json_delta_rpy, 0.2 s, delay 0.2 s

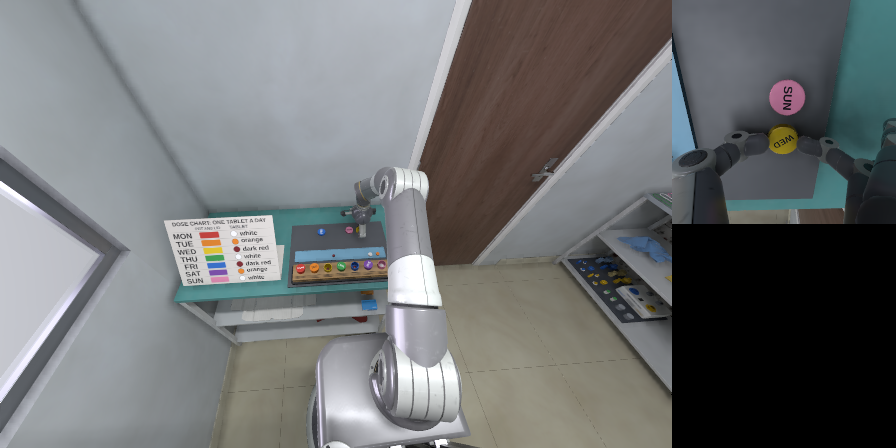R 742 -46 21, 5 0 -100, 100 -3 5, 32, tips 0 -30 158, 30 124 157, 0 26 160, -30 124 158. Base. Camera 17 149 921, 65 -6 -76, -10 -100 0

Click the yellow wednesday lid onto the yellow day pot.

{"arm": {"position": {"x": -0.8, "y": 0.4, "z": 3.5}, "grip": 0.11, "thumb": {"thumb_x": 0.0, "thumb_y": 1.1, "thumb_z": 0.5}, "index": {"index_x": 0.0, "index_y": -3.3, "index_z": 2.5}, "middle": {"middle_x": 0.0, "middle_y": -1.5, "middle_z": -0.4}, "ring": {"ring_x": 0.0, "ring_y": -3.9, "ring_z": 2.7}}}
